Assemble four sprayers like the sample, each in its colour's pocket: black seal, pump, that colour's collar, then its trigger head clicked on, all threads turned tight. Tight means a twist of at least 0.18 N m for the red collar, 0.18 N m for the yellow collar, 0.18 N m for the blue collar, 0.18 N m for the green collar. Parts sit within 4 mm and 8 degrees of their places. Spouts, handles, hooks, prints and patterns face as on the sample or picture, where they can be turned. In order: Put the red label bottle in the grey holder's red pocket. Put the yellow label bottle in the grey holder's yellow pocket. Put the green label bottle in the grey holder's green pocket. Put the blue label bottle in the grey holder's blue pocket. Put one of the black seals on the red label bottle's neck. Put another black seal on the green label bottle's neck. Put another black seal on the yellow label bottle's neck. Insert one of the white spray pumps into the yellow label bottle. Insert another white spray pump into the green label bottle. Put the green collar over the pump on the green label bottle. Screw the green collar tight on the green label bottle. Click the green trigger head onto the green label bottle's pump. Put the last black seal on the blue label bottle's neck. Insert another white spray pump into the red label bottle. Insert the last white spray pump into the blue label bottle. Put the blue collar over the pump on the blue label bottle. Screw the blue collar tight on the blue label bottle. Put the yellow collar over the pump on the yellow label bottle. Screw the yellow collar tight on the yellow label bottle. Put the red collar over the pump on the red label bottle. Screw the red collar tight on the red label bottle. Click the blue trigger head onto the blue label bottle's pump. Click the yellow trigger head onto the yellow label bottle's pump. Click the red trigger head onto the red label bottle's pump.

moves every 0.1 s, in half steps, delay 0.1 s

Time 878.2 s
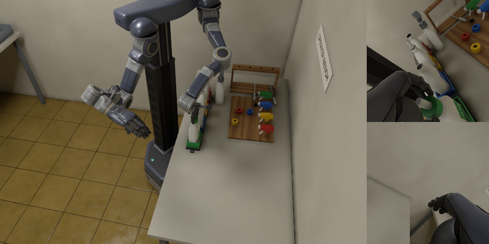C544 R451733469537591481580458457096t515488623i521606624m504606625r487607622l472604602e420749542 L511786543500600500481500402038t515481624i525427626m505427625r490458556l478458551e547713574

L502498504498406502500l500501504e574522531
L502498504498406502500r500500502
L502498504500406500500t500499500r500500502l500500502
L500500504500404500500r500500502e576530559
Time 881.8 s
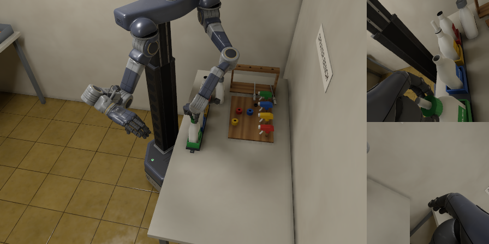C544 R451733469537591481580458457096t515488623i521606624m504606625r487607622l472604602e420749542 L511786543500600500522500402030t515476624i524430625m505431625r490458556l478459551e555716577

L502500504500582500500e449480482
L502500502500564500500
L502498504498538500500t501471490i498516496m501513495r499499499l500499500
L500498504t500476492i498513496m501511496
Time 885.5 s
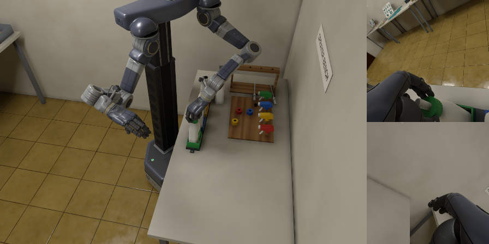C544 R451733469537591481580458457096t515488623i521606624m504606625r487607622l472604602e420749542 L511786543500600500589499546032t515478625i524431626m507430626r490459565l478461560e588727609

Lt504465487i498517494m499516493l501499497
L500498502500502500500t504465487i497519494m500518493r500500497
L500498502500512500500r500500497l501500498
L500498502500528500500l500500498
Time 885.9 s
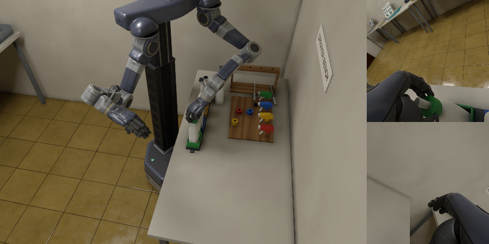C544 R451733469537591481580458457096t515488623i521606624m504606625r487607622l472604602e420749542 L512786543500600501589499545030t515476624i524431625m506430625r490459562l479460557e588727609

L500500502500548500500m499517494r500500497l500500498
L500500502498564500500e477490458
L500498502498570502500t503466487r500499497l500499498
L500498502500572502500
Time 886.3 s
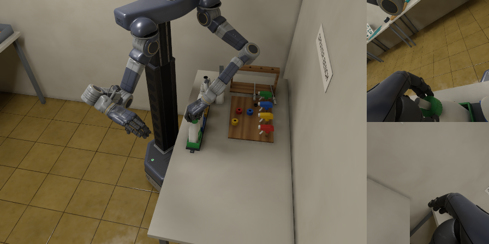C544 R451733469537591481580458457096t515488623i521606624m504606625r487607622l472604602e420749542 L512786543501600500599499513030t516476624i523431625m505431625r490459559l479460554e585726603

L500498502500572500500
L500498502500570500500t502466487r500499498l500499498e450474440
L500498504500564500500
L500500504500558500500
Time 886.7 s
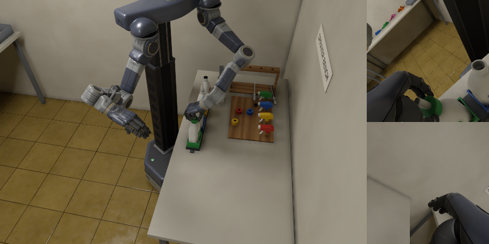C544 R451733469537591481580458457096t515488623i521606624m504606625r487607622l472604602e420749542 L512786543500600501592500460029t516476624i523431625m505431625r490458557l478459552e575722591

L500500502500556500500
L500498502498554500500
L500498502498554500500e452480467
L500500502500554500500
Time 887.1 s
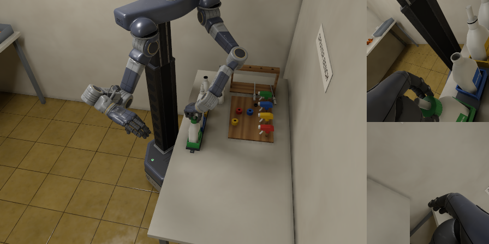C544 R451733469537591481580458457096t515488623i521606624m504606625r487607622l472604602e420749542 L511786543500600500566500425029t515476624i523431625m505431625r490458556l478458551e565719583

L500500504500554500500
L500498504500554500500
L500498502500556500500e451482479
L500498504500552500500t500466487i498519494r500499500
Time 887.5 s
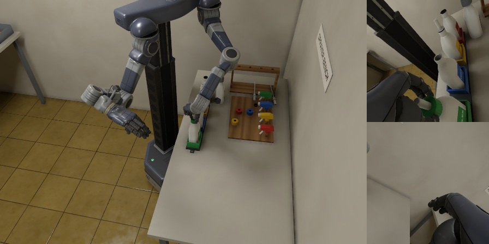C544 R451733469537591481580458457096t515488623i521606624m504606625r487607622l472604602e420749542 L511786543500600500530500405029t516476624i523431625m505431625r490458556l478458551e555716577

L500498504500538500500
L502498504500526500500
L502498504500520500500t496466487
L502500504500520498500
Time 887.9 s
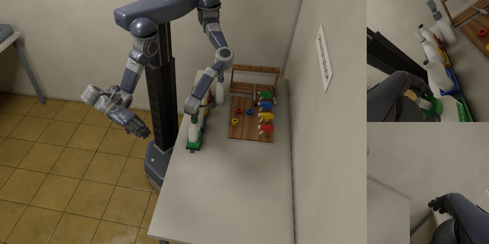C544 R451733469537591481580458457096t515488623i521606624m504606625r487607622l472604602e420749542 L511786543500600500502500400029t519476624i523431625m505432625r490457556l478458551e549714575

L500500504500520498500
L500498504500520500500t494466487m501515494
L502498502500520500500
L502500502500520500500
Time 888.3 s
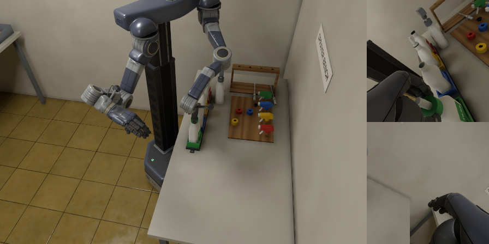C544 R451733469537591481580458457096t515488623i521606624m504606625r487607622l472604602e420749542 L511786543500600501487501401029t519476624i523431625m505432625r490457556l478458551e546713574

L502500504500520500500t492466486
L500498504500520500500e486492495
L500498502500496500500t490466486
hold
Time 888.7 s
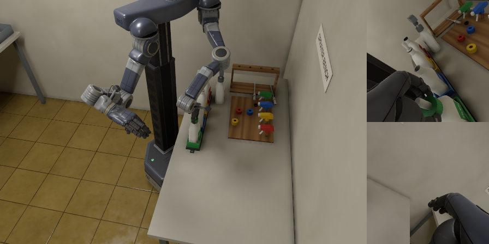C544 R451733469537591481580458457096t515488623i521606624m504606625r487607622l472604602e420749542 L511786543500600501474501403029t520476624i523431625m505432625r490457556l478458551e544712573

hold
Lt490466486
hold
Lt492475492i499513497m501512496
L500498504t497493498i500504499m501504499
L500496504t500501500i500499500m500499500
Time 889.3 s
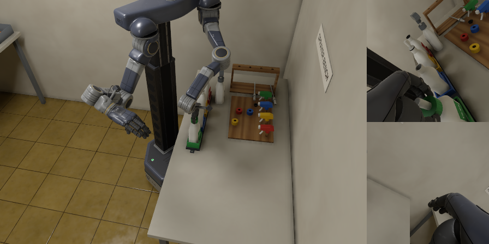C544 R451733469537591481580458457096t515488623i521606624m504606625r487607622l472604602e420749542 L511786542500600501480501402030t518476624i523431625m505431625r490457556l478458551e545712573

Lt500502500i500498500m500498500
Lt499503500i500497500m500497500
L500496504t499504500i500496500m500496500
Lt498507500i500493500m500493500r500501502l500501501
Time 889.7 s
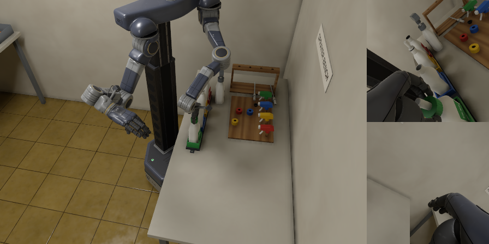C544 R451733469537591481580458457096t515488623i521606624m504606625r487607622l472604602e420749542 L511786542500600501479501402036t519479624i523428626m505428626r490457556l478458551e545712573

Lt497505500m501495500r500502506l501502505
Li500497500r500501505l500501504
Lt498500500r500501503l500500504
Lr500502503l501501504
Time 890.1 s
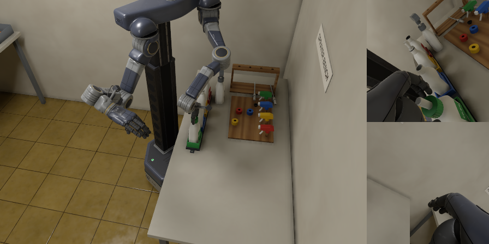C544 R451733469537591481580458457096t515488623i521606624m504606625r487607622l472604602e420749542 L511786543500600501479501402047t516485624i523422626m506423626r490459561l478460555e545712573

L502498502500498500500r500502503
L502500504498486500500r500501503l501501503
L500502504498466500500
L500502504500440500500r500499501
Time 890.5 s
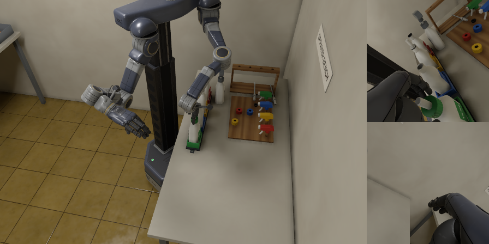C544 R451733469537591481580458457096t515488623i521606624m504606625r487607622l472604602e420749542 L511786543500600500487500401047t515484624i523422626m506423626r490461564l479461559e546712574

L502500504500418502500r500499501
L502498504498408502500e572524529
L502498504500410500500
L502498504500424500500
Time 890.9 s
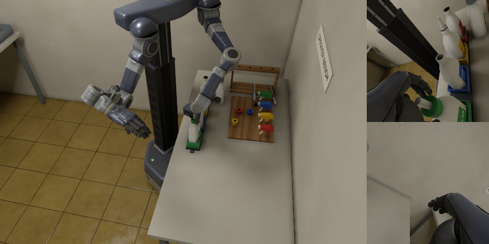C544 R451733469537591481580458457096t515488623i521606624m504606625r487607622l472604602e420749542 L511786543500600500547500412047t515484624i523422626m506423626r490460565l479461560e557717579

L500498504500444500500e546516531
L500498504500472500500
L500498504500492500500
L498500502
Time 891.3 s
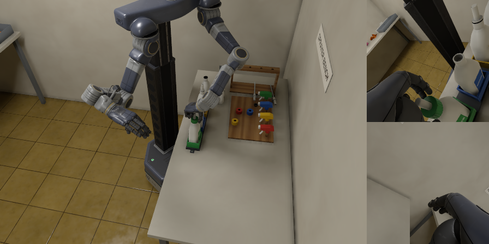C544 R451732469537591481580458457096t515488623i521606624m504606625r487607622l472604602e420749542 L512786543500600500574500433047t515484624i523422626m506423626r490460566l479461560e568721585

hold
Lt500495500i501505500m501506500
L502498504t500488500i501512500m501513500
Lt500488500i500512500m500513500
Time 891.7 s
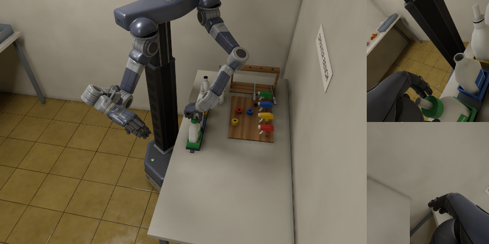C544 R451733469537591481580458457096t515488623i521606624m504606625r487607622l472604602e420749542 L511786543500600500574500433042t515482624i524425626m506426626r490460566l479461560e568721585

Lt500490500i500506500m500506500
Lt500492498i499504499m500505498
Lt501478494i498510497m499511495r500500498l500500498
Lt503467488i498516495m499517492r500500497
Lt503464486i498517494m499518492l501500497
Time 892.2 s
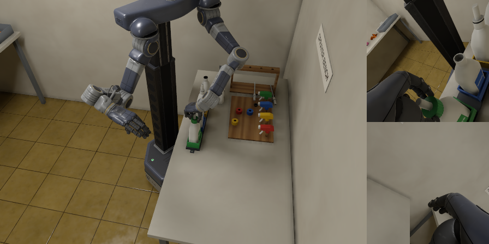C544 R451733469537591481580458457096t515488623i521606624m504606625r487607622l472604602e420749542 L511786543500600500574500433032t515478625i524431626m506431626r490460565l479461559e568721585

L500498504500504500500t504463486i498519494m499519492r500500497
L500498504500514500500t503468489i498517495m500517493r500500497l501499497
L500498502500524500500t502474492i498514496m500514495
L500498502500518500500r500500497l500500498
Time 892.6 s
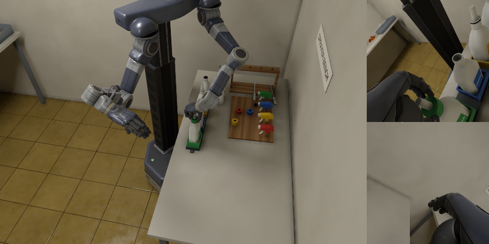C544 R451733469537591481580458457096t515488623i521606624m504606625r487607622l472604602e420749542 L511786543500600500571500429030t516477624i524431625m506432626r491460561l479461556e567721584

L500498502498514500500t500472491i498515496m499515495l500500498
L502498504498528500500t499468489i498517495m500516494r499499497l500500498
L502500504500546500500t499465487i498519494m500517493l500499498
L502500502500552500500t497464486i498520494e452478469
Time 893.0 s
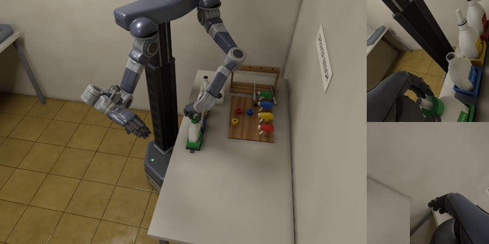C544 R451733469537591481580458457096t515488623i521606624m504606625r487607622l472604602e420749542 L511786543500600499558500418030t520477625i523431626m506434626r491460558l479460553e563719582

L502500502500550500500t494464486r500499499l500499499
L504498502500538498500t490464486l500499499
L502498504500498500500
Lt486465486i498522493m500513494r500499499l500499499
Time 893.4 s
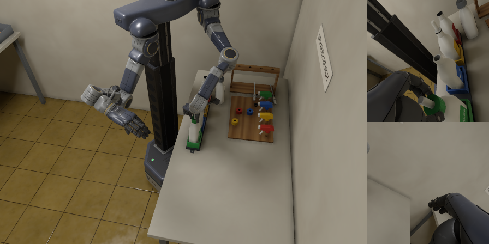C544 R451733469537591481580458457096t515488623i521606624m504606625r487607622l472604602e420749542 L511786543500600500528500404028t526476624i523430626m505436625r490459557l478459552e554716577

hold
Lt487465486r500499499
L500500502
Lt492468488i499520494m501513494
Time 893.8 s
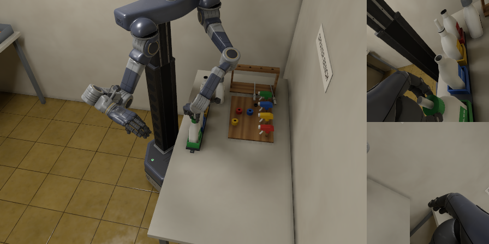C544 R451732469537591481580458457096t515488623i521606624m504606625r487607622l472604602e420749542 L511786543499600500535501406028t523476624i523430626m504435625r490458556l478458551e556717578

Lt493485496i500509498m501506497
L502498502t500501500i500499500m500499500
L502496502t500502500i499498500m500498500
Lt499503500i499498500m500497500
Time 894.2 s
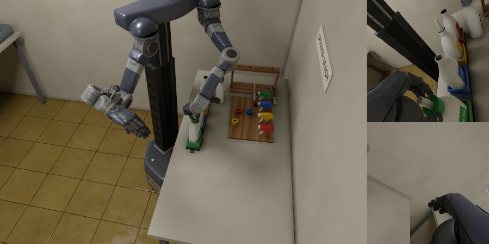C544 R451733469537591481580458457096t515488623i521606624m504606625r487607622l472604602e420749542 L511786543499600500535500406030t524476624i523428626m504434625r490457556l478458551e556717578

L500496504t499503500i499497500m500496500
Lt497508500i500492500m500488500r500500503l500501501
Lt495506500i501494500m501490500r500501503l501502505
L500498504t494503500i501498500m502494500r500502507l500502504
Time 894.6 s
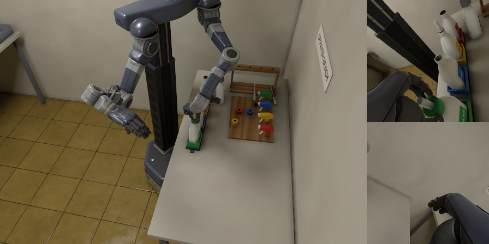C544 R451733469537591481580458457096t515488623i521606624m504606625r487607622l472604602e420749542 L511785543499600500534500406040t523481624i522424626m504428626r490457556l478458551e556717578

Lt495500500r500501504l501502504
Ll501501504
Lt498497500i500503499m500502500r500501505l501501504
L500490504t499496499m500502499r500501504l500500503
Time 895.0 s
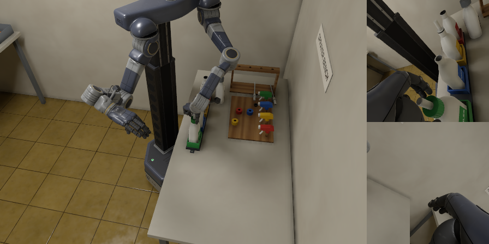C544 R451733469537591481580458457096t515488623i521606624m504606625r487607622l472604602e420749542 L511785543499600500534500406047t516485624i523422626m506422626r490459562l479461556e556717578

L502478504t499499500m500501500
L508468507500494500500t500497500i500501500m500502500
L517464513500486500500t500490499i500505500m500505499r500499498l500499499
L533466520500480500500t499500500i501500500m500501500r499500500l501500500e557490522
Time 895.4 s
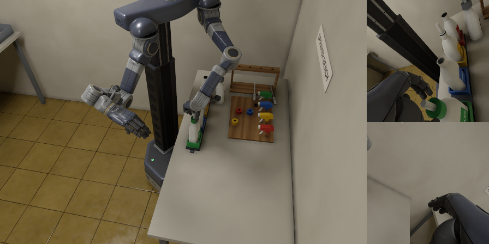C544 R451733469537591481580458457096t515488623i521606624m504606625r487607622l472604602e420749542 L512781543499600500535500406042t515482624i523424625m506424625r490460566l479461559e558715578

L548470527500476500500t500501500i500501500m500501500r500500501l500500501e570492533
L562476536500472500500m500499501e579502548
L569482541500466500500e582508562
L571484541500464500500e577508570
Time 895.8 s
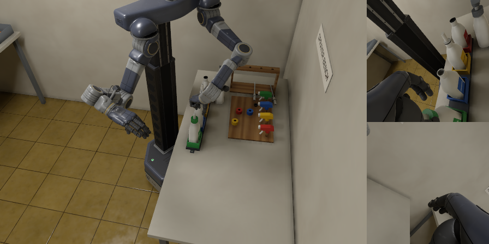C544 R451733469537591481580458457096t515488623i521606624m504606625r487607622l472604602e420749542 L522775548499600500552500414038t515480624i523426625m506426625r490460566l478461560e574714586

L573486543500464500500e571508575
L573490543502464500500e565508581
L573492543502464500500e554508582
L571494543500464500500e548508586
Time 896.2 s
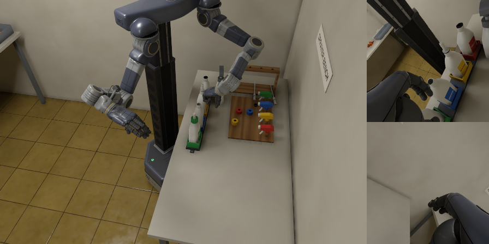C544 R451733469537591481580458457096t515488623i521606624m504606625r487607622l472604602e420749542 L538772557499600499573500432038t515480624i523427625m506426626r490460566l478461560e590716603

L571496543500464500500e540508587
L569502545502464500500e532508588
L567508545500464500500e522512588
L563512544500464500500e516512589
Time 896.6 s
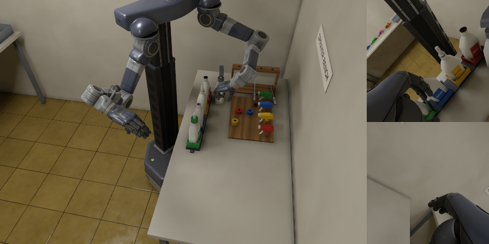C544 R451733469537591481580458457096t515488623i521606624m504606625r487607622l472604602e420749542 L552771565499600499588500452038t515480624i523427625m506426626r490460566l478461560e599718623

L561514546500464500500e510510587
L561516546500464500500e502510586
L559518546502464500500e496512582
L559520546502462500500e491512578
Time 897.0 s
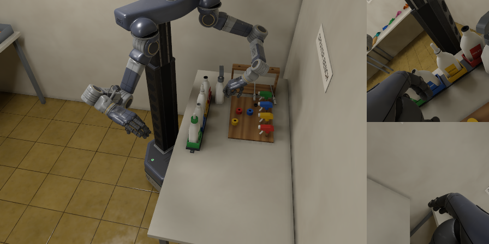C544 R451732469537591481580458457096t515488623i521606624m504606625r487607622l472604602e420749542 L567775576499600499598500482038t515480624i523427625m506426626r490460566l478461560e601721644

L557520546500464500500e487510575
L555520546500464500500
L555522544500464498500
L553522544500464498500
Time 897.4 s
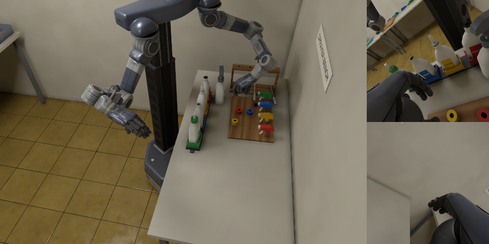C544 R451733469537591481580458457096t515488623i521606624m504606625r487607622l472604602e420749541 L580779586499600499599501511038t515480624i523427625m506426626r490460566l478461560e598724661

L551522544500464500500e474508556
L551522544500464500500e474506550
L551522544500464500500e473508546
L551522544500464500500e473508542
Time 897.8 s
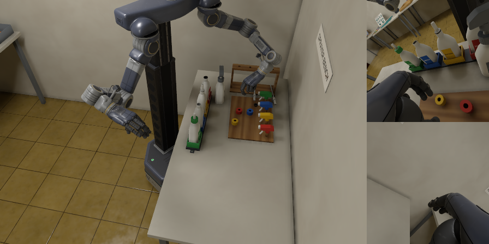C544 R451732469537591481580458457096t515488623i521606624m504606625r487607622l472604602e420749542 L592784596499600499592501538038t515480624i523427625m506426626r490460566l478461560e592726674

L549522541500464500500e473508536
L549522541500464500500e474508532
L549522541500462498500
L547522541502462498500
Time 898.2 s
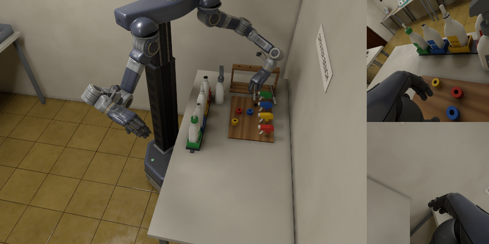C544 R451732469537591481580458457096t515488623i521606624m504606625r487607622l472604602e420749541 L603790605499600499578501562038t515480624i523427625m506426626r490460566l478461560e586728682

L547522541500464500500
L547522541500464500500
L547522539500464500500e481504517
L546520537500464498500
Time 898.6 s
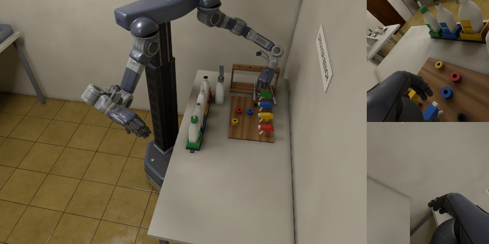C544 R451732469537591481580458457096t515488623i521606624m504606625r487607622l472604602e420749541 L613794613499600499560501580038t515480624i523427625m506426626r490460566l478461560e580731687

L543520539500466498500
L540520535500468500500
L534516528500472500500
L524512524500478500500
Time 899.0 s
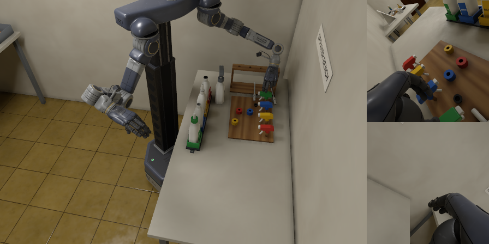C544 R451732469537591481580458457096t515488623i521606624m504606625r487607622l472604602e420749541 L624800622500600499534501594038t515480624i523427625m506426626r490460566l478461560e576732689

L519510517500484498500
L511506511500490498500
hold
hold
